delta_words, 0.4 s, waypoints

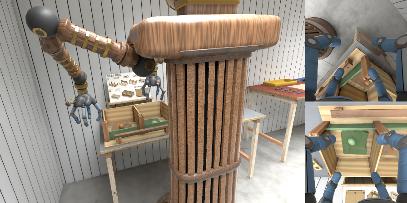R -19 359 1297, -5 98 18, -88 -13 46, 125, tips 0 -73 179, 72 0 178, 0 72 178, -72 0 179. L -449 414 1015, 0 100 0, -98 0 -21, 99, tips 0 59 179, 59 0 179, 0 -59 179, -60 0 179. Base. Camera 683, -2 30 96, 100 7 0

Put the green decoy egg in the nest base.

R right 14 up 19 near 69 tipaway 4 tipleft 1 open 1t500500500i500500500m500500500r500500500 L right 0 open 1t500500500i500500500m500500500r500500500 B500500500
